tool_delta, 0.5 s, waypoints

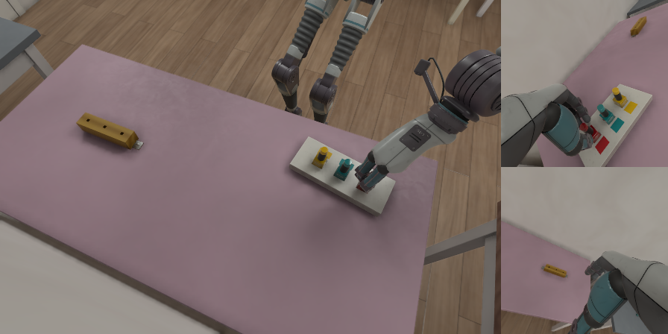R -320 239 743, 0 100 0, -60 0 -80, 119, tips 21 -14 152, 30 130 154, 6 130 155. L 272 566 287, 1 100 1, 80 -1 59, 23, tips 22 -36 153, 33 -80 155, 9 -80 155. Camera 648, -1 88 48, 100 1 0

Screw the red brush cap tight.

R500500500t500500500 L502499500501500420501t500500500i500499500m500499500
